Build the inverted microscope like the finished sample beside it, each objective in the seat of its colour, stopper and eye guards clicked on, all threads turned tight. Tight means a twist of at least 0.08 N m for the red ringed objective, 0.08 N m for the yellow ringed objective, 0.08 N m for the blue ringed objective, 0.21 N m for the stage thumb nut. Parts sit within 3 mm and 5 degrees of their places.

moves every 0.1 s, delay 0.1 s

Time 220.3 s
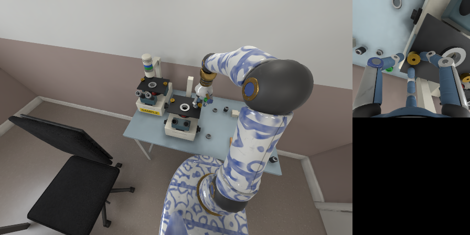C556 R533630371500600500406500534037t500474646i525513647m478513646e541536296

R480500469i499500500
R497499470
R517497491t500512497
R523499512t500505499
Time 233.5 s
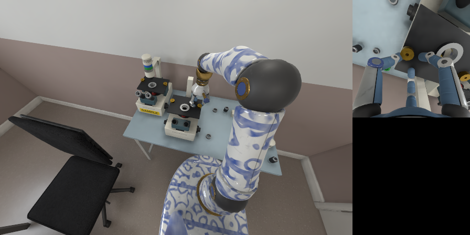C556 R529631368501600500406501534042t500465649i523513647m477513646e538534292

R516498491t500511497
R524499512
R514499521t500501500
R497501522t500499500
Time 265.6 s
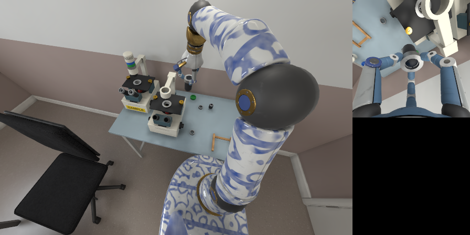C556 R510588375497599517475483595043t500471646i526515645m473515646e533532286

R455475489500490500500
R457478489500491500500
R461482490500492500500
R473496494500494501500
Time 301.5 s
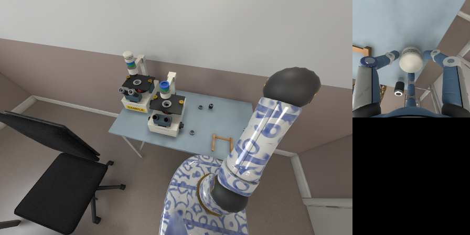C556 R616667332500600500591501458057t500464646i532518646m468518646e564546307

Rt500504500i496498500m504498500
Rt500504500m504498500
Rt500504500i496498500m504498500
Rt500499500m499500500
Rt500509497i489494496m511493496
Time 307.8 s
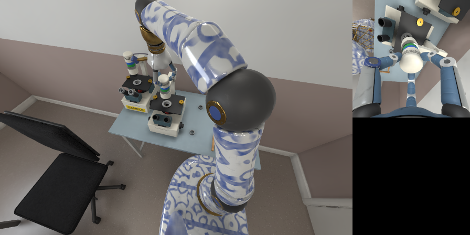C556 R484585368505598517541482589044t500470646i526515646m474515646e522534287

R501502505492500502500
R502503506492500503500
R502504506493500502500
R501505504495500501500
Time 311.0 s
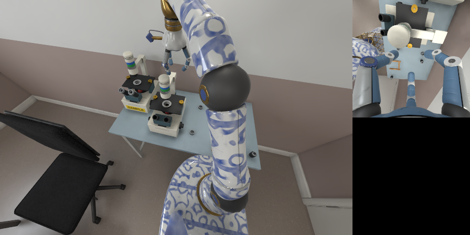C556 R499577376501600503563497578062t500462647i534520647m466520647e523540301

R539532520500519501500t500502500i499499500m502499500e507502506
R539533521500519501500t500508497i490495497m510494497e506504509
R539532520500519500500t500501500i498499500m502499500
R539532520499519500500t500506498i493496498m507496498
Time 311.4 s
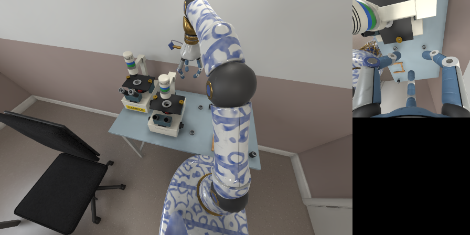C556 R519593386500600502585499553045t500470645i527516645m473516645e528542306

R538532520499518500500t500497501i502501501m498501501
R538532520500518500500
R538533519500518500500
R533536517500516500500i502501501
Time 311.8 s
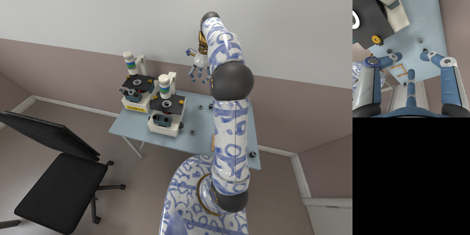C556 R534606394500600500595500531046t500469646i527516646m473515646e531546312

R526539514500513500500
R517543509500508500500
R509548505501504500500
R503552502501502500500
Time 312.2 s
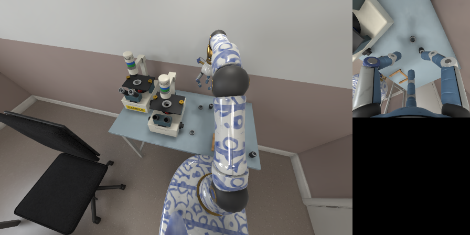C556 R545623400500600499599500511049t500467646i529517647m472516646e534553320

R501553500
R500552500
R500549500
R500542499
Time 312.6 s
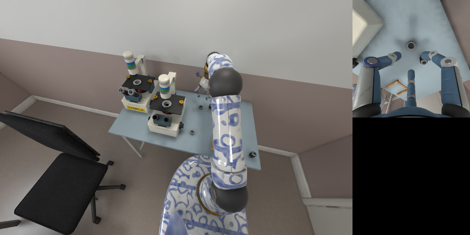C556 R546647400500600499600500510049t500467646i529517647m472516646e534558324

R500533499
R500521499
R500511500
R500505500
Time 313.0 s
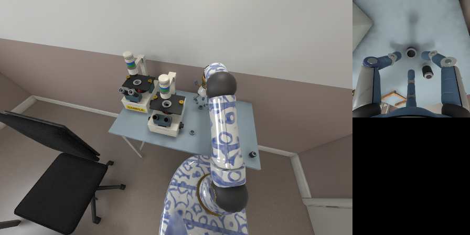C556 R546662400500600500600500510049t500467646i529517647m472516646e533563328

R500503500
hold
hold
R500500500
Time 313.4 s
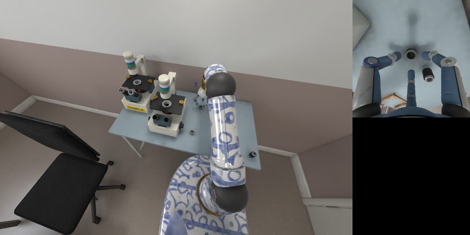C556 R546664400500600500600500510049t500467646i529517647m472516646e533564329

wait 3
R501506499
R501514498
R500518498
R500518498t500502500i498499500m501499500
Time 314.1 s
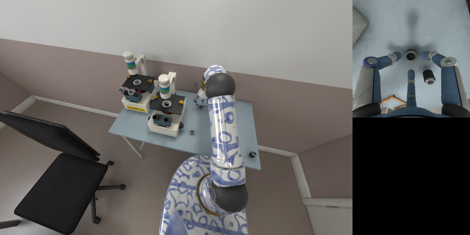C556 R547667400500600500600500510049t500467646i529517647m472516646e533565329

R501514499t500506499i492495498m507496498
R501509500t500501500i499499500m501500500
R500504500
hold
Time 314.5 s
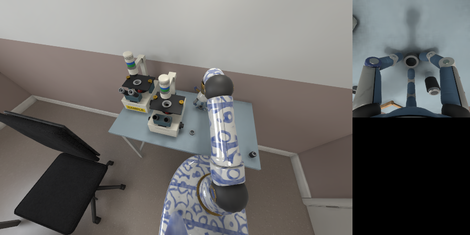C556 R547673399500600500600500510042t500470646i525514646m475515646e533568331

Ri501501500
R500500500t500504500i496498500m503498500
hold
Rt500504500i496498500m503498500
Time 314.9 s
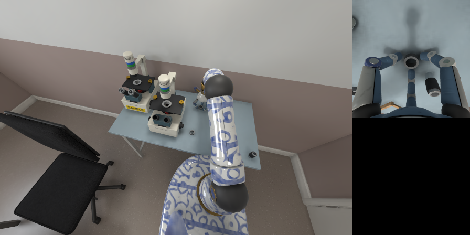C556 R547674399500600500600500510042t500471646i525514647m475515646e533568331

Rt500504500i496498500m503498500
Rt500504500i496498500m503498500
Rt500504500i496498500m503498500
Rt500504500i496497500m503498500
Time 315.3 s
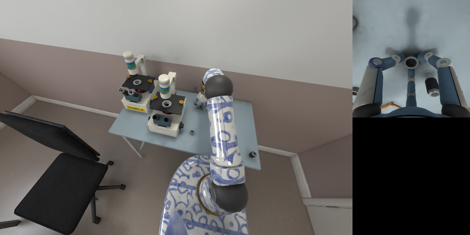C556 R547674399500600500600500510032t500476646i520512647m479513646e533568331

Rt500499500i500499500m503498500
Rt500504498i493496497m506497498
Rt500515494i481489490m517490491
Rt500523489i472485482m525485484
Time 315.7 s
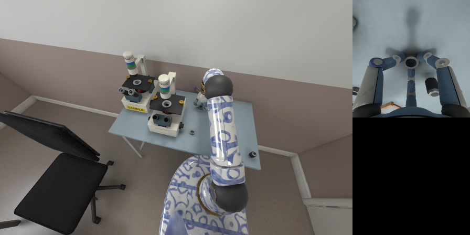C556 R547674399500600500600500510028t500478646i519511646m481511646e533568331

Ri474485483
Rt500517492i479487487m521488488
hold
hold
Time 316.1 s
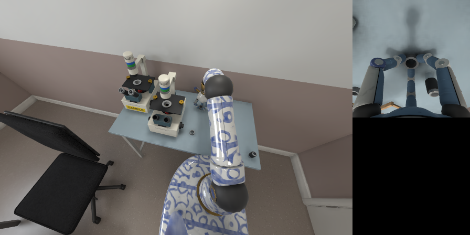C556 R547674399500600500600500510027t500479646i518511646m481511646e533568331

R501491500
R503482499500501500500
R510472498500503500500
R518465496500506500500
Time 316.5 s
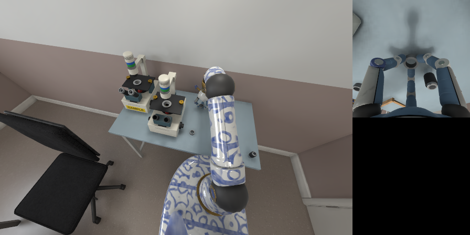C556 R549666399500600500600500508027t500479646i518511646m481511646e534564329

R526463495500508500500
R530466493500509500500t500518491i478486486m522488487
R528474494499508500500t500520490i475484484m525486485
R520484495499506500500t500517492i480487488m521488488
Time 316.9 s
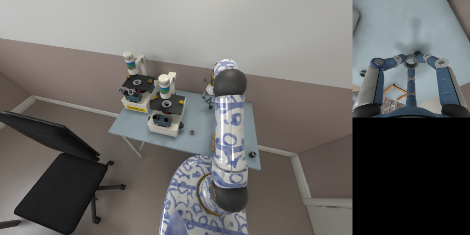C556 R559653397500600500600500496027t500479646i518511646m481511646e538559325

R511495498
R504502499
R501504500
R500503500
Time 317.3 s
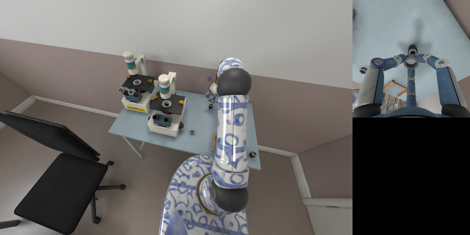C556 R563651396500600500600500493027t500479646i518511646m481511646e540557324

R500502500
hold
hold
hold
R501503500500501500500
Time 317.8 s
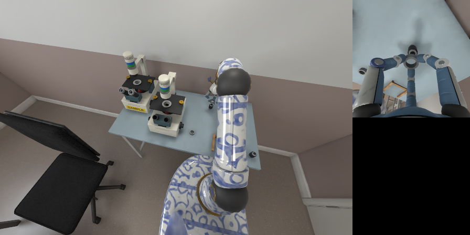C556 R563652396500600500600500493027t500479646i518511646m481511646e540558324

R501507501
R502512501
R502515501501500501500
R502514501
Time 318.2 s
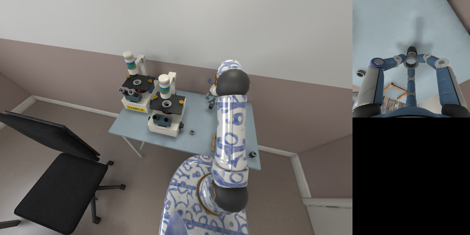C556 R564657396499600500600501492027t500479646i518511646m481511646e541560326

R501512500
R500509500
R500507500
R500504500
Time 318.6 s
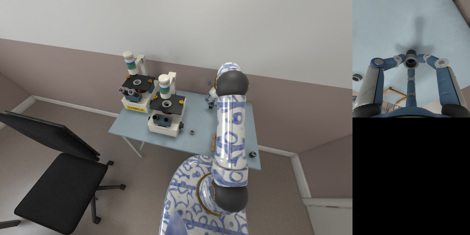C556 R564661396499600500600501492027t500479646i518511646m481511646e541561327

R500503500
Rt500518491i478486487m522488487
Rt500520489i476484484m525486484
Rt500523488i473483482m527484482
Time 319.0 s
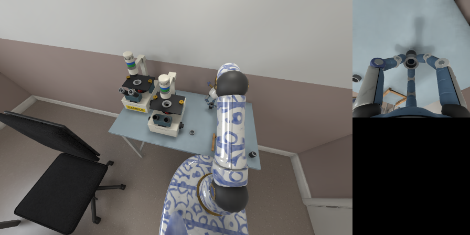C556 R564662396499600501600501492026t500479646i518511646m481511645e541562328

Rt500524487i471482480m528484481
Rt500527484i467480475m532481476
R500503500t500533478i461477465m538478467
R500504500t500534478i460476464m539477466
R500506500t500534478m539477466
R500507500i460476464
R500509500
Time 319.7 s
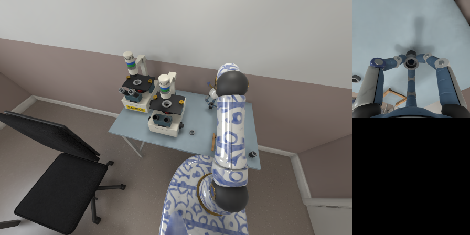C555 R564662397499600501600501492025t500480645i518510645m482511645e541562328

R500511500
R501511500
R501512500
hold
R500512500
hold
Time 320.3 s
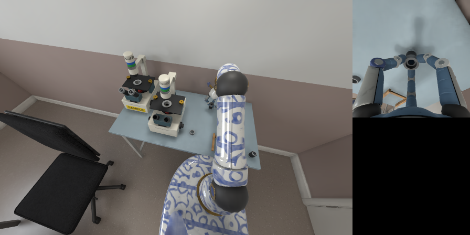C555 R564663397499600501600501492025t500480645i518510645m482511644e541562328

hold
R500509500t500531481i463478469m536479471
R501505500t500528483i465480472m534480474
R501498500t500527485i466480475m532481477
R500491500t500526485i468481476m531482478
R500483500t500525486i468482477m530482479
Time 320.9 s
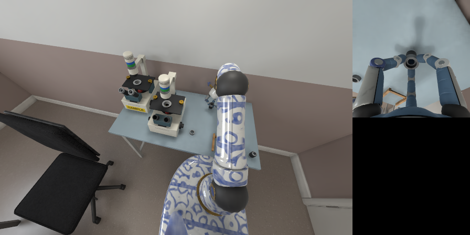C556 R564661396499600501600501492026t500479645i518510646m482511645e541561327

R500480500t500520490i474485483m525485485
R500486500t500517492i478487486m521488488
R500493500t500518492i477486486m523487487
R500496500t500520490i474484483m526485484
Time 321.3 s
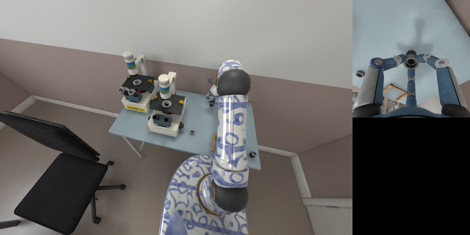C556 R564655396499600501600501492027t500479646i518511646m481511645e541559325

Rt500523488i472483480m528484481
R500498500t500524487i470483479m529483480
hold
hold
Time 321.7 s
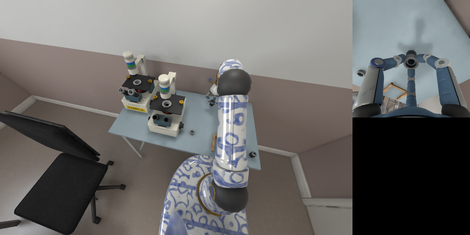C556 R564654396499600501600501492026t500479646i518510646m481511645e541559325

hold
R500493500
R500484500
R500470500i471482480m529484481
R501458500
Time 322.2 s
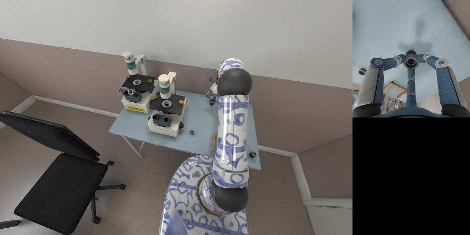C556 R564651396499600501600501492026t500479646i518511646m481511645e541558324

R500452499
R500449500
R500448500
R500448500499499500500
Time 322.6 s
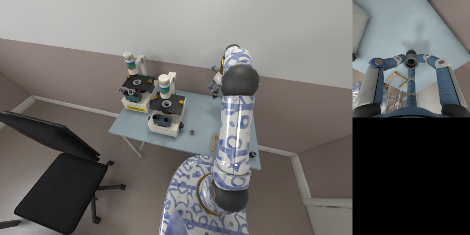C556 R564630396499600501600501492026t500479646i518510646m482511645e541552319

R499450499
R497453498500499500500
R491461494501496500500
R483472489501492499500
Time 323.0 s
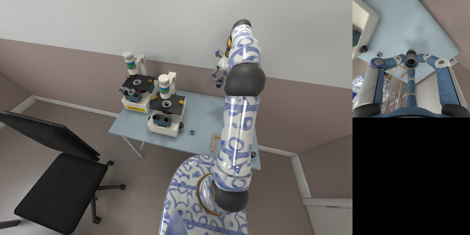C556 R564608396499600501600501493026t500479646i518510646m482511645e542550317

R474484484501488499500
R468494479502485498500
R464499475503484498500
R462501474503483498500
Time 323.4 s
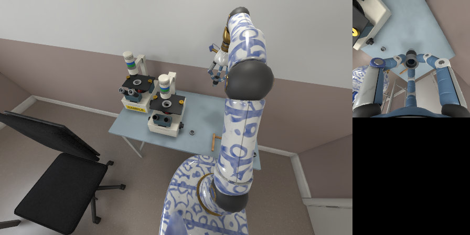C556 R553600389501600504599499510026t500479646i518510646m482511645e537542307

R462501475502482497500
R462501475502482497500
R462502474503483498500
R462502474503483498500
